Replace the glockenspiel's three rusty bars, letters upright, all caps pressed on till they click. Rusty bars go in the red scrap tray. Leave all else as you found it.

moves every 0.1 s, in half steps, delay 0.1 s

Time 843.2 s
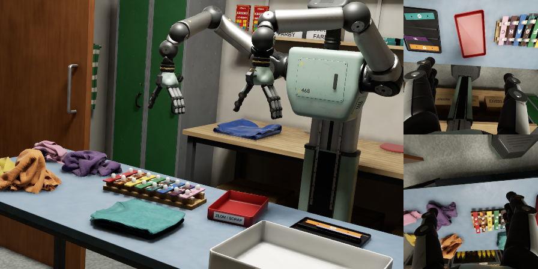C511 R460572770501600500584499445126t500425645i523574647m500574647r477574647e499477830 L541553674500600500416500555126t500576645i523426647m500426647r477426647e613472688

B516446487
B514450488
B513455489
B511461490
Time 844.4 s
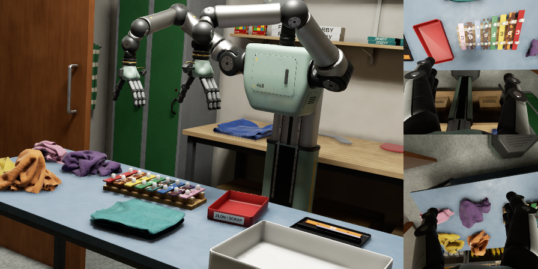C511 R422571794500600500580500440126t500425645i523574647m500574647r477574647e466477850 L496553692499600500420499560126t500576645i523426647m500426647r477426647e571472700

B520447486
B521446486
B521447487
B520450487
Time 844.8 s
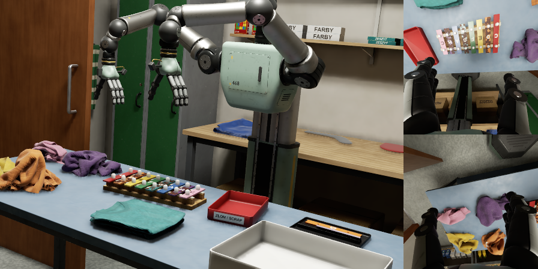C511 R394573810501600500577499436126t500425645i523574647m500574647r477574647e440477865 L463553706500600499423501564126t500576645i523426647m500426647r477426647e538472710

B518454488
B515461490
B512469492
B508480494
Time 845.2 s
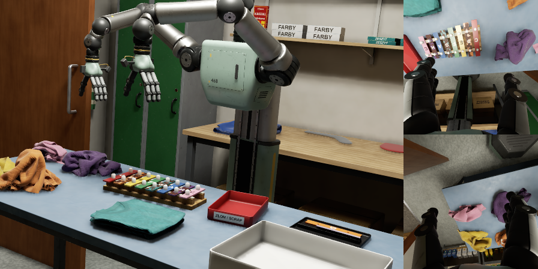C511 R376572822501600500575499434126t500425645i523574647m500574647r477574647e425477875 L441553715500600500425500566126t500576645i523426647m500426647r477426647e518472717

B503491498
hold
hold
hold
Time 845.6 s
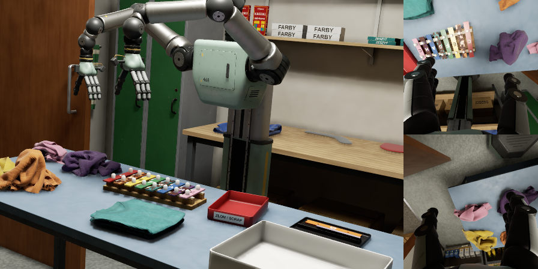C511 R372572824501600500574499433126t500425645i523574647m500574647r477574647e423477876 L437553718500600499426500567126t500576645i523426647m500426647r477426647e515472717

hold
hold
hold
hold
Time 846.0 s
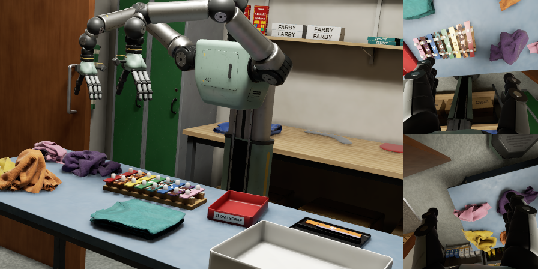C511 R373572824501600500574499433126t500425645i523574647m500574647r477574647e423477876 L437553718500600500426500567126t500576645i523426647m500426647r477426647e515472718

hold
hold
hold
Li500496498r500496498
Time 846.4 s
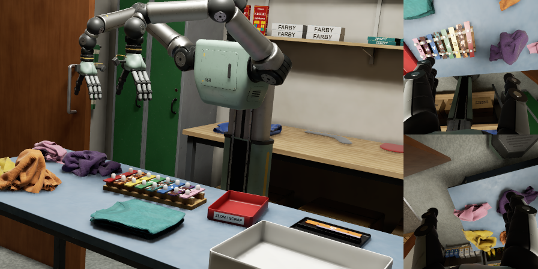C511 R373572824501600500574499433126t500425645i523574647m500574647r477574647e423477876 L438553717500600500426500567126t500576645i523426647m500426647r477426647e515472718

Li500487494r500487494
Li500482490r500482490
Li500476485r500476485
Li500484489r500484489
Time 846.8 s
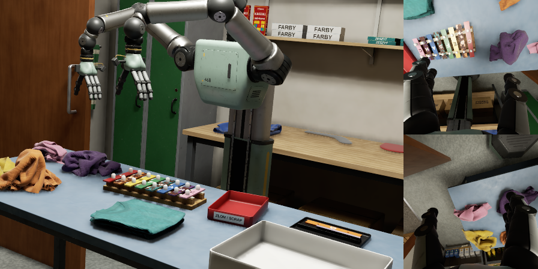C511 R372572824501600500574499433126t500425645i523574647m500574647r477574647e423477876 L437553718500600500426500567126t500576645i523413640m500426647r477413640e515472718

Li500488491r500488491
Li500495496r500495496
hold
hold
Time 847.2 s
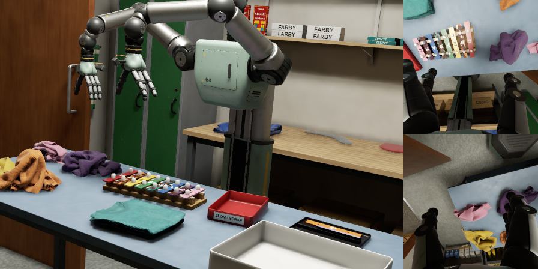C511 R373572824501600500574499433126t500425645i523574647m500574647r477574647e423477876 L437553717500600500426500567126t500576645i523397629m500426647r477397629e515472718

Ri500504498r500504498
Ri500513494r500513494
Ri500518490r500518490
Ri500524485r500524485
Ri500516489r500516489
